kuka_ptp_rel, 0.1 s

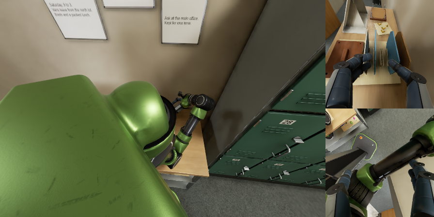R joints 23 83 133 -20 108 18, 236 -245 1355, 1 0 -100, 60 -80 1, 126, tips 0 -75 146, 12 74 147, -12 74 147. L joints 22 14 127 119 103 -22, 329 520 1038, -62 46 -63, 57 82 3, 36, tips 0 27 146, 12 -26 147, -12 -26 147. Torso joints 548. Base. Head 66 46. Camera 66 73 1556, 28 64 -72, 91 -41 0

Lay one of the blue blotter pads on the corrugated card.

L: PTP_REL {A1 -0.33, A2 -0.63, A3 -5.25, A4 -1.71, A5 -0.13, A6 3.60}
L: GRIP(36.3)
